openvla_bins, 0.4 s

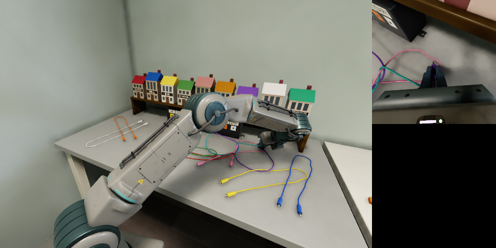R 348 97 761, -12 42 90, 98 -8 16, 10. Base. Camera 430, 1 -90 -43

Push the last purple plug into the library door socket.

118 97 106 129 154 141 11 128 128 128
